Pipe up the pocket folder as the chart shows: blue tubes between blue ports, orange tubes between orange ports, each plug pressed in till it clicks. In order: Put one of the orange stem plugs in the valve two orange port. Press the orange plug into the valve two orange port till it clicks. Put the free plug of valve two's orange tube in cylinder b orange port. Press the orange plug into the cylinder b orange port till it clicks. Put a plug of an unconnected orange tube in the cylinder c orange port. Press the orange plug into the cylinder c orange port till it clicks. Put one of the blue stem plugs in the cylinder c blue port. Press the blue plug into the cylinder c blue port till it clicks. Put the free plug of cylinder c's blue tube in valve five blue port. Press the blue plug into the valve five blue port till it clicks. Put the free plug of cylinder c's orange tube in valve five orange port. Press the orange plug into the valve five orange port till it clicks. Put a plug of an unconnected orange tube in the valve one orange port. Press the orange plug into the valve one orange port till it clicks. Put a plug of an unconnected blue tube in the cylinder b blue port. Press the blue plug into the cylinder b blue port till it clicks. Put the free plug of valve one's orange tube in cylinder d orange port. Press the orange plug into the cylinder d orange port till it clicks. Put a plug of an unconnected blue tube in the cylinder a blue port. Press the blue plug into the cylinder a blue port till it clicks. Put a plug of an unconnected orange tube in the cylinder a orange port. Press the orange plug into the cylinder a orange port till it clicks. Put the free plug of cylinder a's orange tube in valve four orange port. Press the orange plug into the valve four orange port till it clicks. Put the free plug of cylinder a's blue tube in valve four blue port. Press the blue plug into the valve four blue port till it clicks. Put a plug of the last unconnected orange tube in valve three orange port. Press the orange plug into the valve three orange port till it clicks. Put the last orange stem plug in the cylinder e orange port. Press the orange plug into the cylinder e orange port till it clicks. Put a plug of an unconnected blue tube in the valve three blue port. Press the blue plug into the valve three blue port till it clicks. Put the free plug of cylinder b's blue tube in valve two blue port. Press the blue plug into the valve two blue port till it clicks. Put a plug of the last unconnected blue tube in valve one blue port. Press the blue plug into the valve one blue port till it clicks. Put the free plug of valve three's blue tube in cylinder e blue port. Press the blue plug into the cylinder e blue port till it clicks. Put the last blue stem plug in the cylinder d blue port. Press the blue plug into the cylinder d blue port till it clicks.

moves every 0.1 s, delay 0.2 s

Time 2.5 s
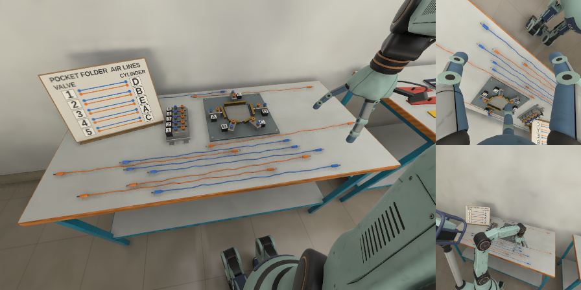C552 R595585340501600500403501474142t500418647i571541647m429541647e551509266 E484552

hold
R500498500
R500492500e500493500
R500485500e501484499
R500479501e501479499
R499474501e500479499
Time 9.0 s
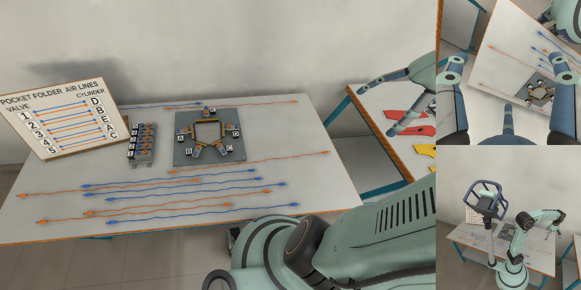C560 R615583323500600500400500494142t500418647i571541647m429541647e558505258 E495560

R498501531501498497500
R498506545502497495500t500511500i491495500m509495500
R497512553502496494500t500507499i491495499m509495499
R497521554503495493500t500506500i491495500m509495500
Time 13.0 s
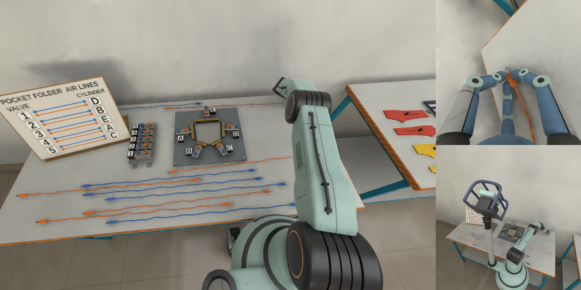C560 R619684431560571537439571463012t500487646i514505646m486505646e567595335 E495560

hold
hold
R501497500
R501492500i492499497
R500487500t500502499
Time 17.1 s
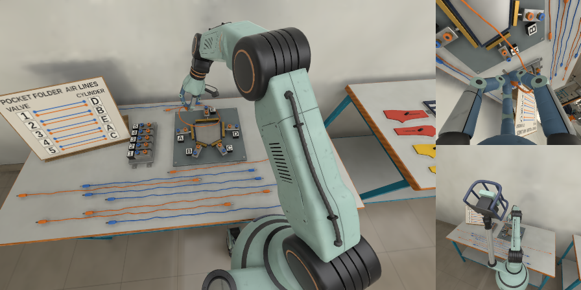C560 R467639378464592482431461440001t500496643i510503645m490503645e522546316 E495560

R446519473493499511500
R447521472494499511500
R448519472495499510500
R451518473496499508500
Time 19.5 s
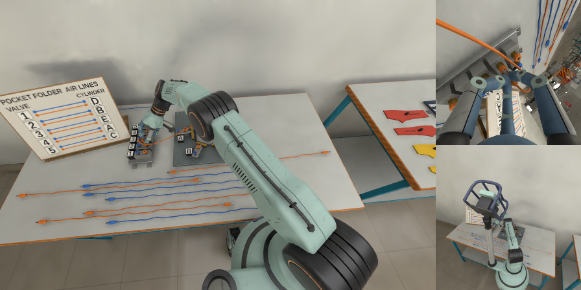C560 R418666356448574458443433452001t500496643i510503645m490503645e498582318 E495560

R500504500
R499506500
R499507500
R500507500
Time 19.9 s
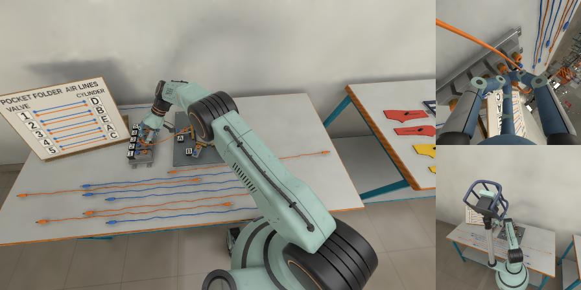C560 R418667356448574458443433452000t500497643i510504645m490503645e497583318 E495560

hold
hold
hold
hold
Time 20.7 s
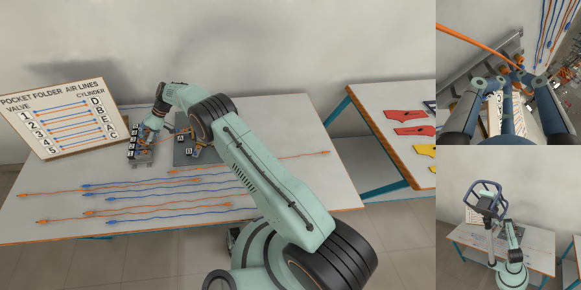C560 R418669356447574458443433453000t500497642i510504645m490504645e497584319 E495560

Ri482492489
Rt500497504i502504502m498503502
Rt500487504i506506502m494506502
R500499500t500486503
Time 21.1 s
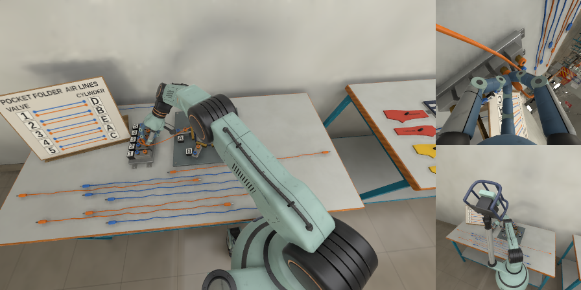C560 R418669356448574458443433452000t500497643i509503645m491503645e497585318 E495560

R500498500
R499495499499500501500
R499492499498500502500
R499492499497500502500
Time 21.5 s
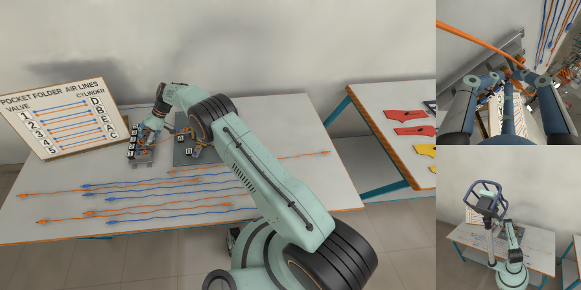C560 R418669356448574458443433453018t500483646i515508647m485509647e497585318 E495560

R498494499497501502500
R499497499
hold
hold
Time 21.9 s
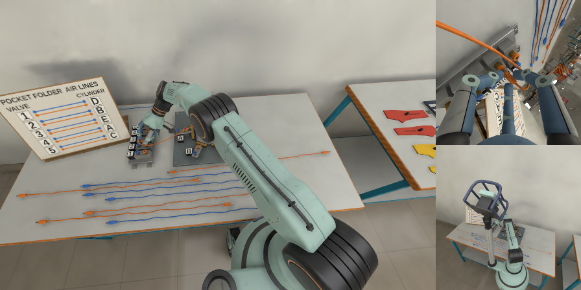C560 R417666355445571456445429456019t500483646i515509647m485509647e498584319 E495560

Rt500504501i495497500m505497500
hold
Rt500505500
Rt500502499i497498498m504498498
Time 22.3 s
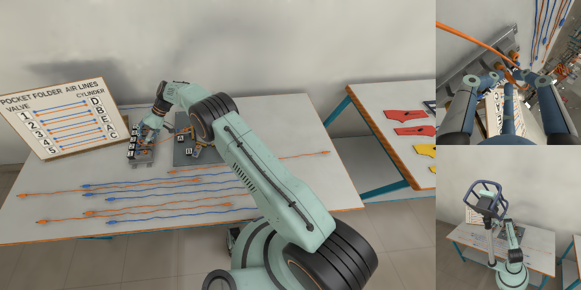C560 R418666355445571456445429456016t500484647i514508647m486508647e498584319 E495560

Rt500505496i491495494m510494494
Rt500501500i496499499m503498499
Ri496499500m503499499
Ri496500500
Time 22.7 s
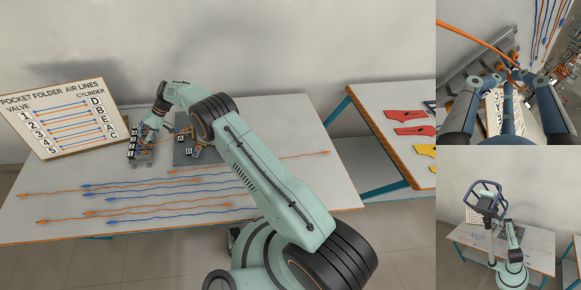C560 R418666355445571456445429456009t500489645i513505646m488506647e498584319 E495560

Ri495500499m505499498
R499500500
Ri495499498m506499498
Ri494499498
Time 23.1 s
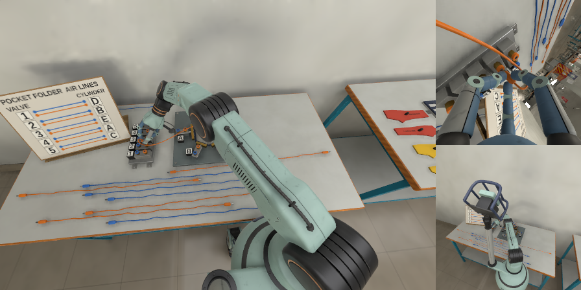C560 R418666355445571456445429456011t500488647i512506648m487507648e498584319 E495560

Rm507498497
Rt500496500i498501498m503501497
Ri498502498
hold
Ri498502498m502501498
hold
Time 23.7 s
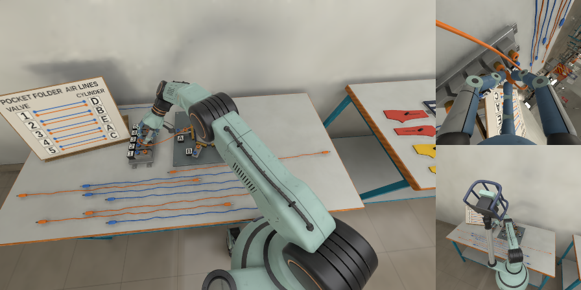C560 R417666355445571456445429456013t500486647i513507647m487507646e498584319 E495560

R499501499i499502499m502502499
R498502498t500504500i500501500m500502500
Rt500504498i496498498m504498498
Rt500509496i489493495m510494495
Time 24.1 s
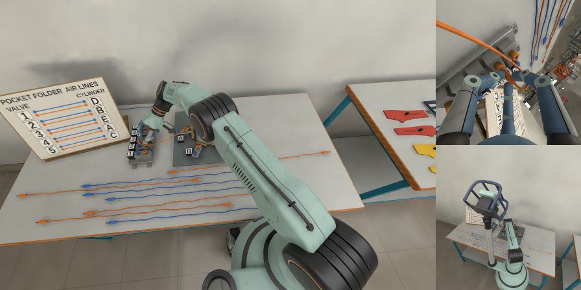C560 R417666355445571456445429456015t500484647i513508646m487507645e498584319 E495560

R500501500t500513492i482489489m517489490
Rt500513493i481489489m518490489
hold
Rt500508496
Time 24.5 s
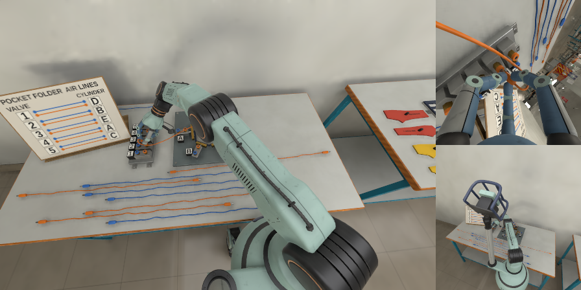C560 R417666355445571456445429456009t500489645i512506645m488506645e497584319 E495560

Ri484493490
hold
hold
hold
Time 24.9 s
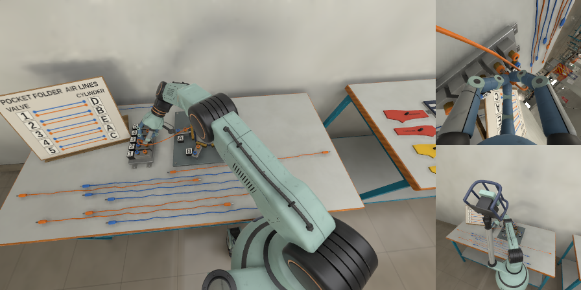C560 R417666355445571456445429456002t500494642i510503644m490504644e497584319 E495560

R501501501498500503500
R502501502495500506500
R502503502495500507500
R501503502496500506500
R500505501
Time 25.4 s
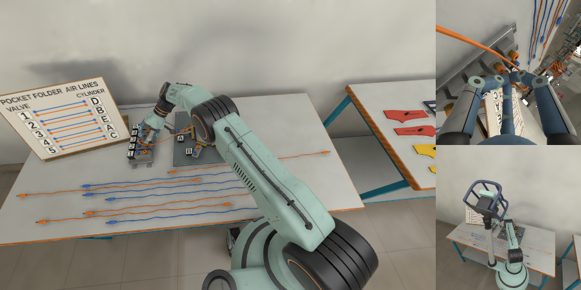C560 R418666355441566453449425459002t500494642i510503644m490504644e499587320 E495560

R500506500
R500505500
hold
hold
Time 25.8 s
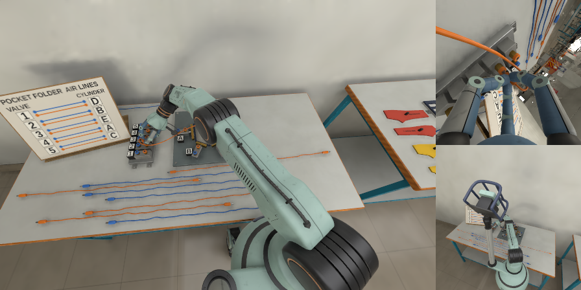C560 R418668355439562451452422461002t500495642i510504644m489504644e500591321 E495560

hold
R499504499t500512492i477488482m524489483
R499505499t500513491i475487480m525488481
R499504499501500497500t500507495i481491487m519491487
R499501499505500494500t500495502i494498497m506499497
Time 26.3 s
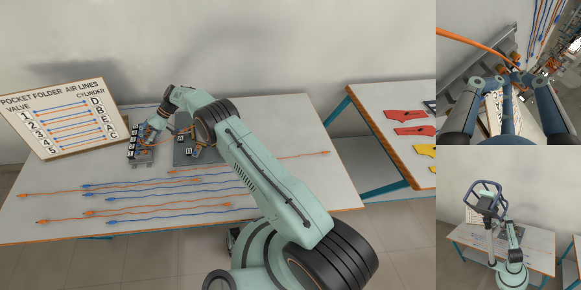C560 R418668355438562451452421461001t500496642i510504644m490504644e500591321 E495560

R498495498512500485500t500487505i504504502m496504502
R497491497519500475500t500487506i506505503m495506503
R495486495525500470500t500491504i507506503m494506503
R493484493528500468500t500498501i504505502m497505502
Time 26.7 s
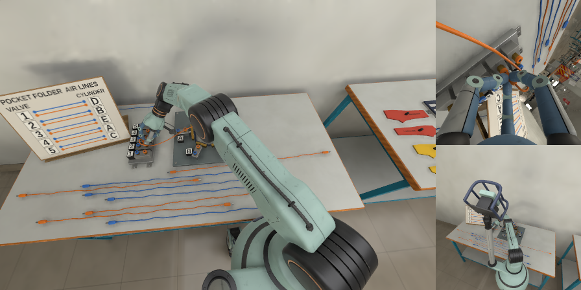C560 R418667355450576459440436452008t500489644i511504645m488504644e497585318 E495560

R492485494526500469500i501502500m499503501
R493488496522500474500t500505500i495498500m504498500
R496493498514500485500m505497500
R498497499506500494500t500505500i495497499
